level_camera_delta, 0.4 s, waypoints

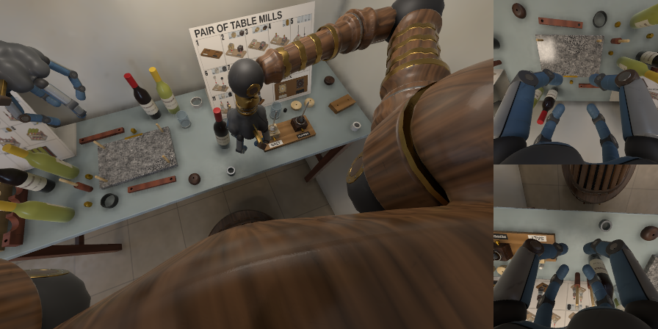R 6 592 347, 2 100 2, -92 1 39, 48, tips 0 -34 179, 34 0 179, 0 34 179, -34 0 179. L -522 426 357, 0 100 1, -42 1 -91, 76, tips 0 48 179, 48 0 179, 0 -48 179, -48 0 179. Base. Camera 1615, 0 92 38, 100 0 0

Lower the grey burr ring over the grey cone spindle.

R428600429498500502501t500500500i500500500m500500500r500500500 L500500500500500500501t500500500i500500500m500500500r500500500 B500500500
